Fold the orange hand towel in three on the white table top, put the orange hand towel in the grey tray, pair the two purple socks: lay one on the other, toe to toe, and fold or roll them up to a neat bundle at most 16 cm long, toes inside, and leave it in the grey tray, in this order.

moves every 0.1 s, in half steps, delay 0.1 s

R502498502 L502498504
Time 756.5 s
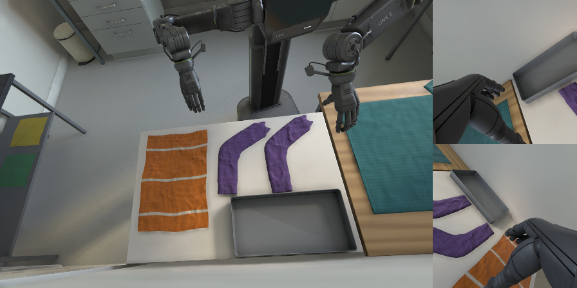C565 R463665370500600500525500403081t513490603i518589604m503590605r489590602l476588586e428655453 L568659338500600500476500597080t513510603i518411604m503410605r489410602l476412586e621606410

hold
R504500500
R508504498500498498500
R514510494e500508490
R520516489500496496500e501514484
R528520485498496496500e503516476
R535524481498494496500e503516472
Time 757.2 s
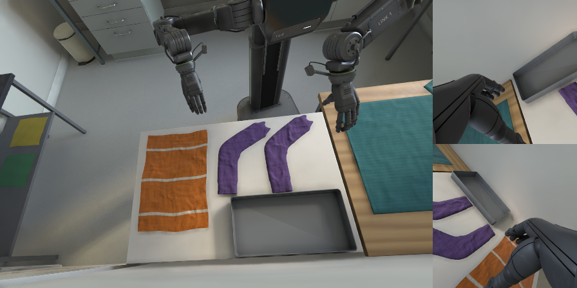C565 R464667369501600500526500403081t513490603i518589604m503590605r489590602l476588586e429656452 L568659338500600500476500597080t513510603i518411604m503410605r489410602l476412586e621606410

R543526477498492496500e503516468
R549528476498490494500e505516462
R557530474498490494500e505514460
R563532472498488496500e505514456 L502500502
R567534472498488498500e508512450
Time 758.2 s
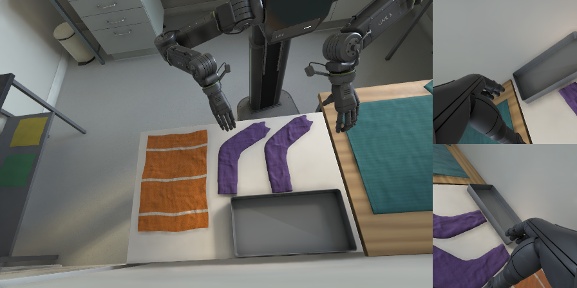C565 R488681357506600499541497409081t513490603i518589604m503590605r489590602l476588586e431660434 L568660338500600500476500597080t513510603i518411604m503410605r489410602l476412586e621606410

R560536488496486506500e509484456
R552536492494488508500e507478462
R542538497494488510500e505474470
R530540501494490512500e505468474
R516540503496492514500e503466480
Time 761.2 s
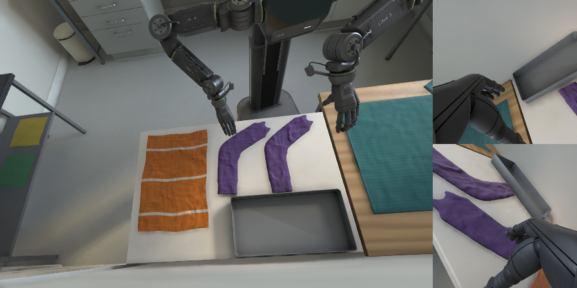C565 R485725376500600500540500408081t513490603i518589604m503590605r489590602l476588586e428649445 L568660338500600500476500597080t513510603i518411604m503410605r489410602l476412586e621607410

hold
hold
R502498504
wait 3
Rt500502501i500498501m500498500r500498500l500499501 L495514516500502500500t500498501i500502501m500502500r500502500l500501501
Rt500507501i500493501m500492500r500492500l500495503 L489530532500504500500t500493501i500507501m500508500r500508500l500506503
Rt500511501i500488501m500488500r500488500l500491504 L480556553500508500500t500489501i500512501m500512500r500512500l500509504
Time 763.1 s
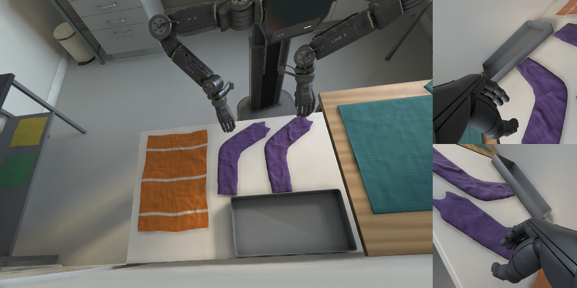C565 R485725376500600500540500408035t513519604i518566605m503568605r490568602l477570592e428649445 L554699373500600500494500600035t513481604i518434605m503432605r490432602l477430592e618614405

L467596587500514500500e493634464
L467594585500514502500e495646472
R502498502 L467590583500512502500e477628483
L472574571500510502500e468588493
L478558555500508500500e462552497
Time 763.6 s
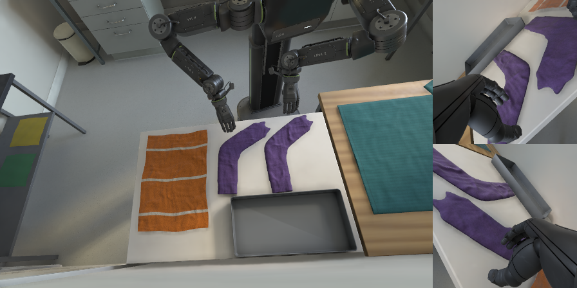C565 R486725376499600500540500408044t513511604i518567605m503568605r490568602l477570592e428649445 L547719390500600500504500600044t513489604i518433605m503432605r490432602l477430592e615640399

L489534534e472524499
hold
hold
hold
hold
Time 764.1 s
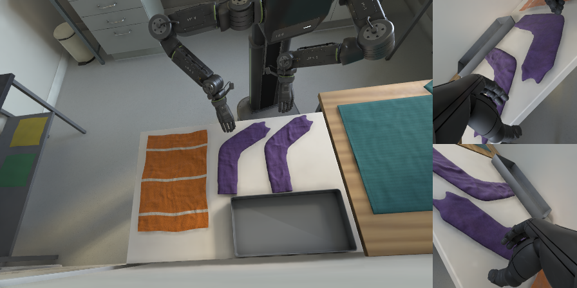C565 R485725376500600500540500408044t513511604i518567605m503568605r490568602l477570592e428649445 L545725396500600500507500600044t513489604i518433605m503432605r490432602l477430592e611647398

L500498502
hold
hold
L502498504
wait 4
B503496498
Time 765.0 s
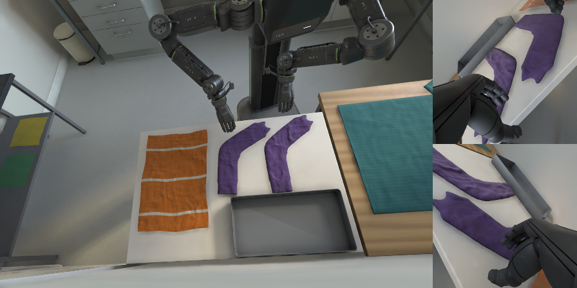C565 R485725376500600500540500408044t513511604i518567605m503568605r490568602l477570592e428649445 L545725396500600500507500600044t513489604i518433605m503432605r490432602l477430592e611647398

B508488493
R500500500500500498500 B515478488
B521469484
B526462480
B529456477
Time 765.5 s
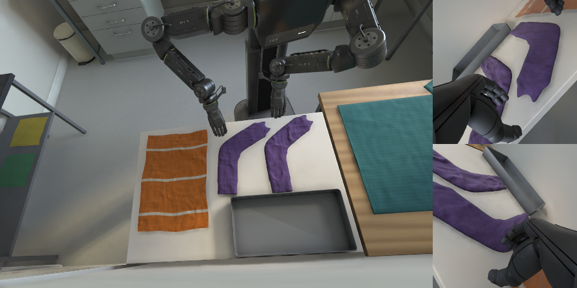C565 R471725368500600500536500407044t513511604i518567605m503568605r490568602l477570592e416649440 L531725385500600500512500599044t513489604i518433605m503432605r490432602l477430592e597647384

B533450474
B535446472
B537444470
B538443470
B538443470
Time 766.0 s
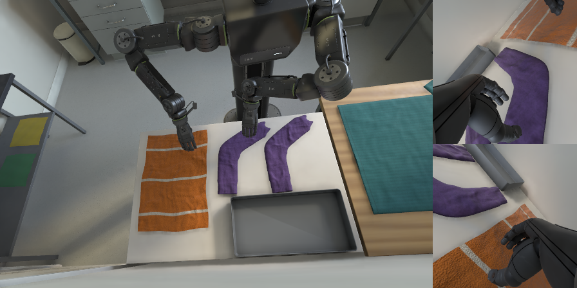C565 R440725354500600500527500404044t513511604i518567605m503568605r490568602l477570592e395649432 L501725365500600500521500598044t513489604i518433605m503432605r490432602l477430592e570647362

B536445471
B533448473
B530453476
B527460479
B522468482
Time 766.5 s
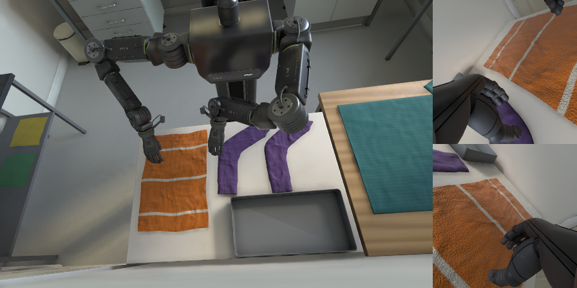C565 R404725342501600500517500401044t513511604i518567605m503568605r490568602l477570592e367649424 L466725347500600500531500595044t513489604i518433605m503432605r490432602l477430592e534647336

B517476486
B511484491
R504496504
hold
hold
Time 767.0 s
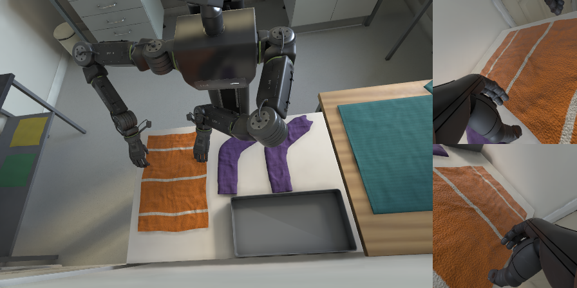C565 R392725339501600500514500401044t513511604i518567605m503568605r490568602l477570592e356649422 L454725342500600500534500594044t513489604i518433605m503432605r490432602l477430592e519647326

hold
hold
hold
hold
hold
